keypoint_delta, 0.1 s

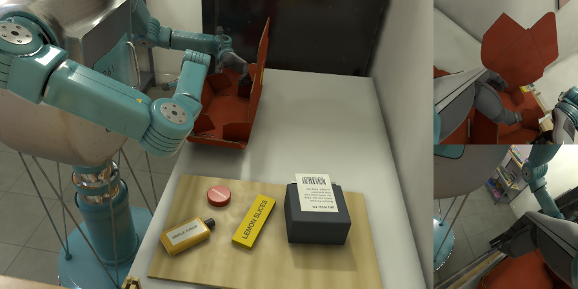R -102 633 970, 0 100 1, -29 -1 96, 0, tips 16 38 123, 16 56 124, 6 44 74. L 37 578 1070, -39 1 -92, -91 -16 39, 65, tips 15 -6 124, 21 -87 125, 4 -87 125. Base. Camera 675, 0 63 78, 100 1 0

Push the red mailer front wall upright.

R514497496499501496500501506t499494502i500504501 L500504500504498498495499502t500500500i500499500m498500500
